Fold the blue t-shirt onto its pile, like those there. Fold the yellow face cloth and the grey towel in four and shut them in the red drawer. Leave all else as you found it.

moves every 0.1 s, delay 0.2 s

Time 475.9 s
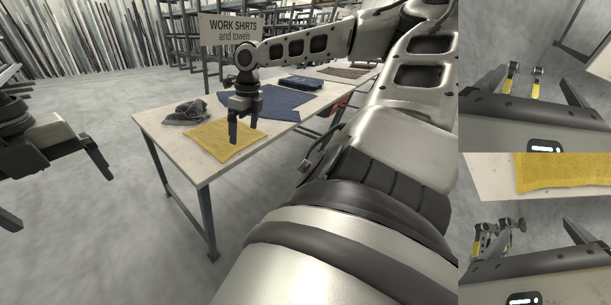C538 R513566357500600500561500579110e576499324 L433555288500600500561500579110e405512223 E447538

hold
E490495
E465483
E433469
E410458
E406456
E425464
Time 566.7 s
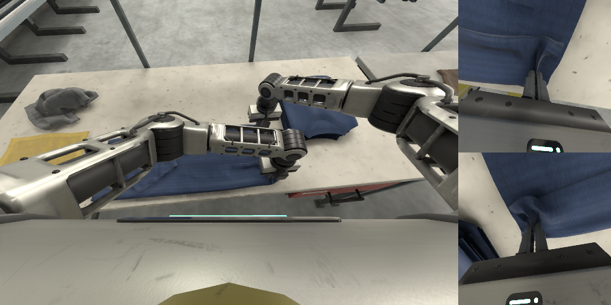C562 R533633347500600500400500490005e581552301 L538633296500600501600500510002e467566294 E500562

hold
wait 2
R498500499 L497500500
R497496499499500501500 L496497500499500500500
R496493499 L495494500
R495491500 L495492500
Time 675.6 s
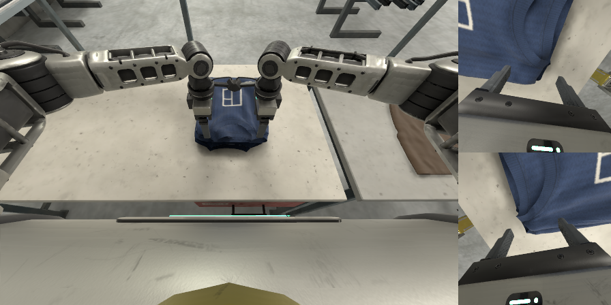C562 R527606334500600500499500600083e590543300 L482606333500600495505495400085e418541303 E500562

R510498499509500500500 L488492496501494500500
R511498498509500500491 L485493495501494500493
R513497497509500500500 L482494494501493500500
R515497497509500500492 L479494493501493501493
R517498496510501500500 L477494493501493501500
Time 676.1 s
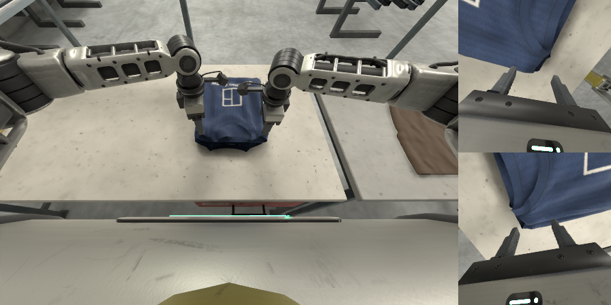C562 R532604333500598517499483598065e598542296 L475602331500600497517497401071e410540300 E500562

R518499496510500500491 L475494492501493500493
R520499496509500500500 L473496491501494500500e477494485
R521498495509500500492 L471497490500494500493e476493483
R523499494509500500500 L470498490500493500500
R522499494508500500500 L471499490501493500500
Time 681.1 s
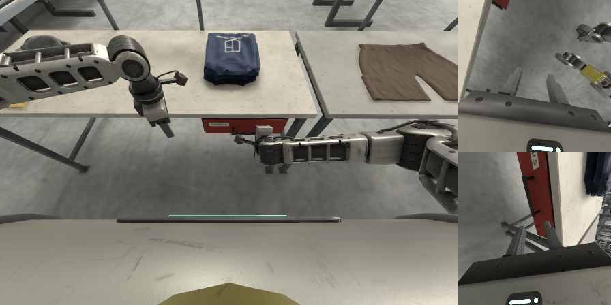C562 R528630337500570572500428570037e594565287 L453598323500600500535500406050e392536286 E500562

R490525518504500500500
R490526521504500501500
R490526524504500501500
R491528526504500500500
R493526525504500500500
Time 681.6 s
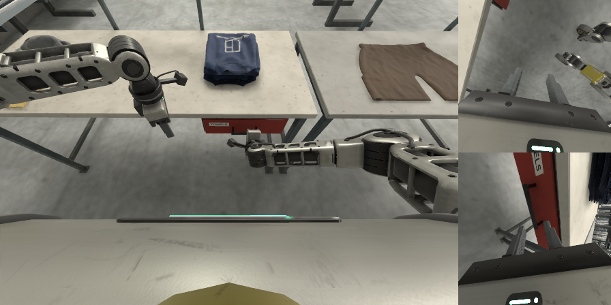C562 R522644347500564577501423564037e582573287 L453598323500600500535500406050e392536286 E500562

R496516515
R498505505
hold
R500500500
R501501501
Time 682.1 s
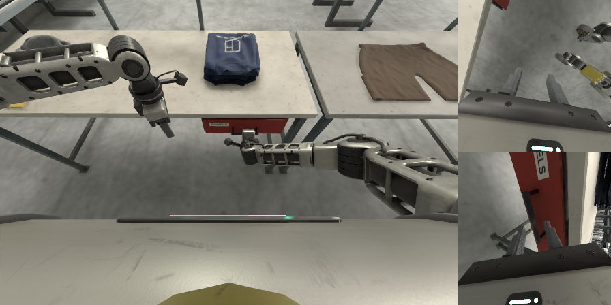C562 R520651354500561579501421561037e574576287 L453598323500600500535500406050e392536286 E500562

R501505507
R500510513e487500504
R499511514
R499510513
R500509511
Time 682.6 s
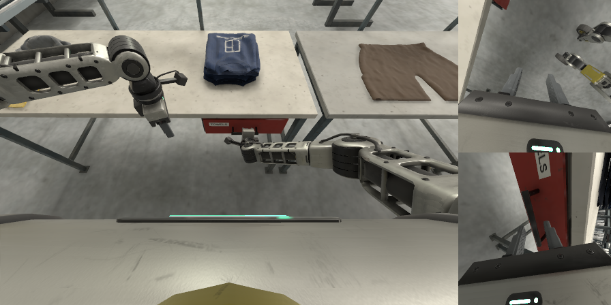C562 R520655358500561579500421561037e570576288 L453598323500600500535500406050e392536286 E500562

R500508510
R499506508
R500505506
R500504504
R500503502499500499500
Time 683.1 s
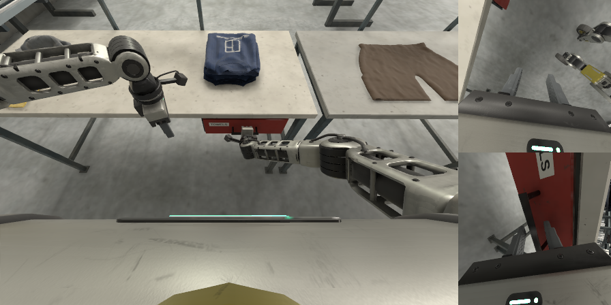C562 R520659363500561579500421561037e564578288 L453598323500600500535500406050e392536286 E500562

R500501501
hold
hold
R500500500500500500463
hold
hold
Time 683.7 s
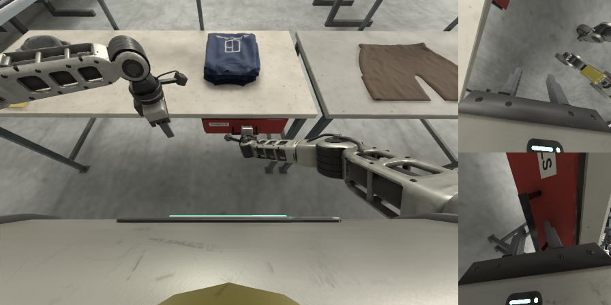C562 R520660364501562578500422562036e563578288 L453598323500600500535500406050e392536286 E500562

R500497502501500500500
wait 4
R500497501
R500497500
R500498498
R500498496
R500498494
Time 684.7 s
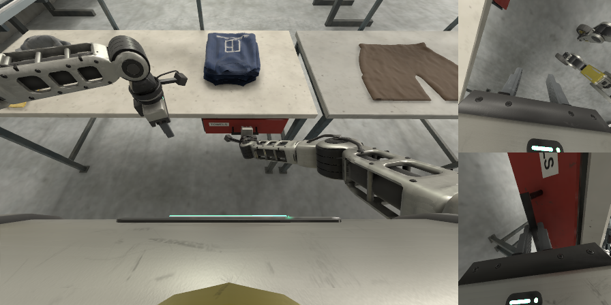C562 R520660363501562578500422562014e563578287 L453599323500600500535500406050e392536286 E500562

R500498491
R499498489
R499498486
R499498485
R500498484
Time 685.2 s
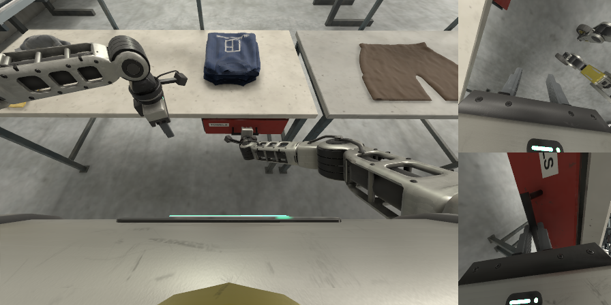C562 R520660361501561579500421561014e564578286 L453599323500600500535500406050e392536285 E500562

R500498484
R500498483
R500498482
R500498481
R500498480
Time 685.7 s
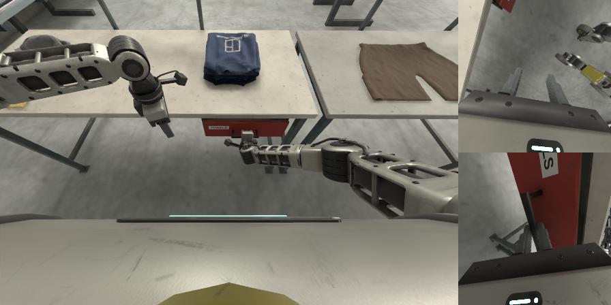C562 R520660357501561579500421561014e567579285 L453599323500600500535500406050e392536285 E500562

R500498480
R500498479
R500498479
R500498478
R500498477
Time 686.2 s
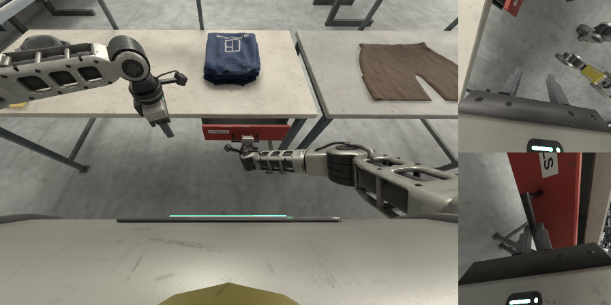C562 R520660350501561579500421561014e570580283 L453599323500600500535500406050e392536285 E500562

R500498476
R500498475
R500498475
R500498474
R500498473
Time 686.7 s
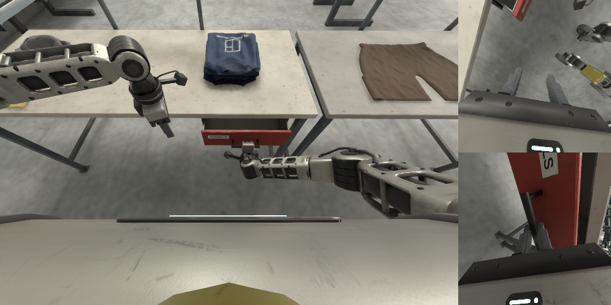C562 R520660342501561579500421561014e574582280 L453599323500600500535500406050e392536285 E500562

R500498472
R500499472
R500499471
R500499470
R500499468
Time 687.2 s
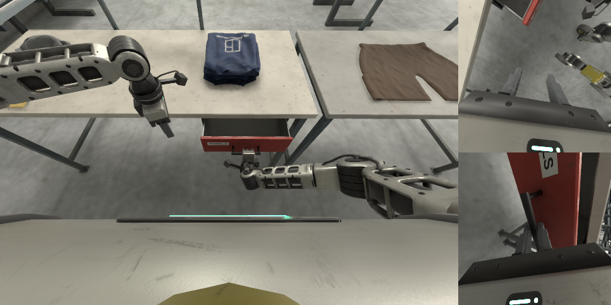C562 R520660332501561579500421561014e577583277 L453599323500600500535500406050e392536286 E500562

R500499468
R500499467
R500499467
R500499466
R500499471
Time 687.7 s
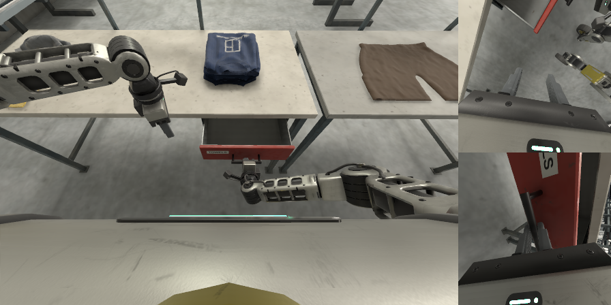C562 R520660321501561579500421561014e579586272 L453599323500600500535500406050e392536286 E500562

R500499480
hold
hold
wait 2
B498500500
B496500500
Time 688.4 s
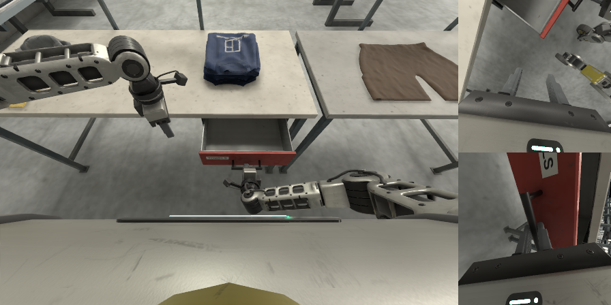C562 R520660316501561579500421561014e580587270 L453599323500600500535500406050e392536286 E500562

B494500500
B492500500
B491500500
B490500500
B489500500
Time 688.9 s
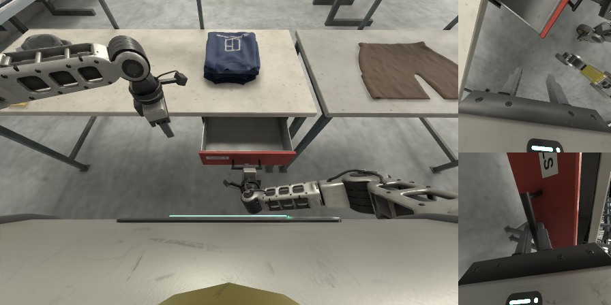C562 R520660316501561579500421561014e580587270 L453599323500600500535500406050e392536286 E500562

B487500500
B486500500
B485500500
B484500500
B484500500
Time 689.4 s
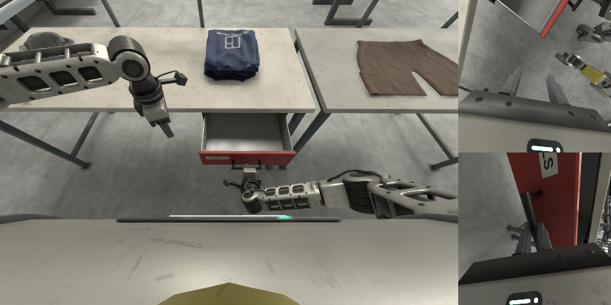C562 R520660316501561579500421561014e580587270 L453599323500600500535500406050e392536286 E500562

B483500500
B483500500
B483500500
B484500499
B484500499
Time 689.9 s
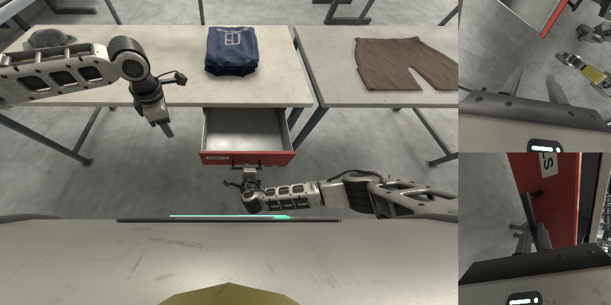C562 R520660316501561579500421561014e580587270 L453599323500600500535500406050e392536286 E500562

B484500500
B485500500
B486500500
B487500500
B488500500
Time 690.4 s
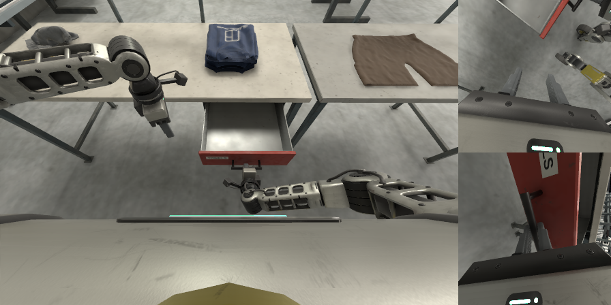C562 R520660316500561579500421561014e580587270 L453599323500600500535500406050e392536286 E500562

B489500500
B490500500
B492500500
B494500500
B496500500
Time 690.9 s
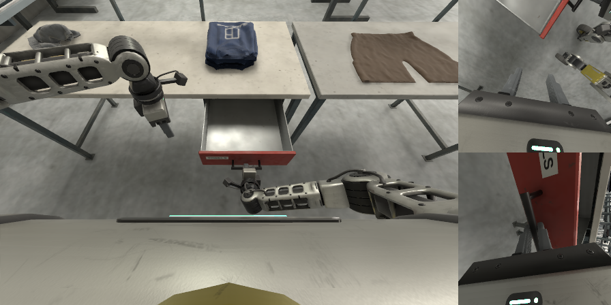C562 R520660316500561579500421561014e580587270 L453599323500600500535500406050e392536286 E500562

B497500500
hold
hold
hold
R500500501500500500510
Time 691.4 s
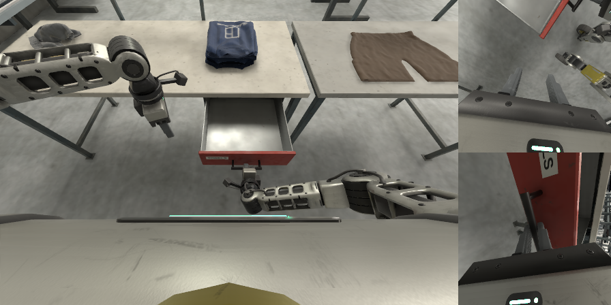C562 R520660316500561579500421561014e580587270 L453599323500600500535500406050e392536286 E500562

R500500502500500500522
hold
hold
hold
hold
hold
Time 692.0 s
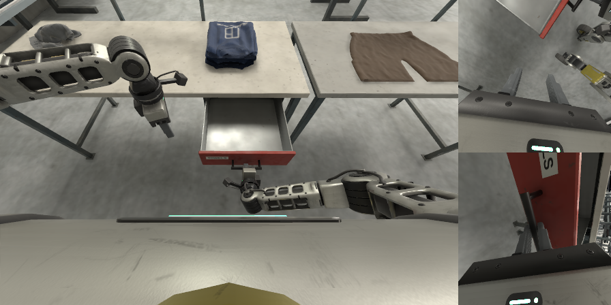C562 R520660316500561579500421561016e579587271 L453599323500600500535500406050e392536286 E500562

R500500499
R500499497
R500497494
R500496490
R500494487
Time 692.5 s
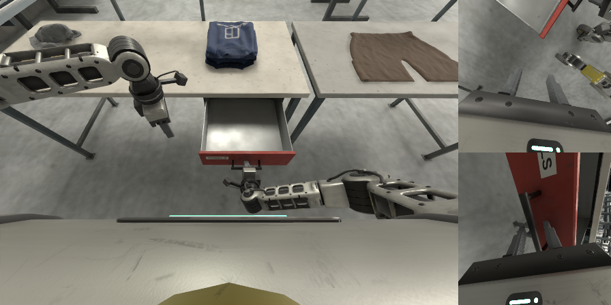C562 R520659316500561579500421561036e580587270 L453599323500600500535500406050e392536286 E500562

R500492485
R500490486
R500489489
R501488492499500500500
R503487496495501501500
